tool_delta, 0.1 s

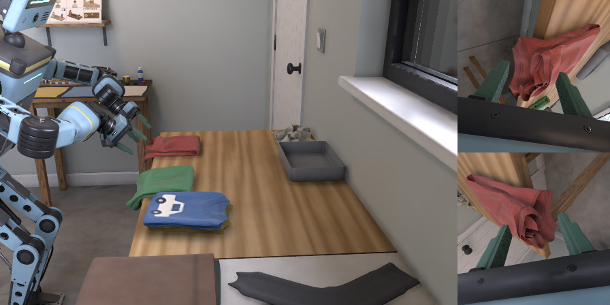R -339 556 1529, 64 66 39, -71 71 -3, 65. L -343 558 1665, 68 66 -31, 70 -71 4, 65. Base. Camera 602, 0 36 93, 100 0 0

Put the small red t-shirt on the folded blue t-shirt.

R500499501501500500506 L500500499500500500506
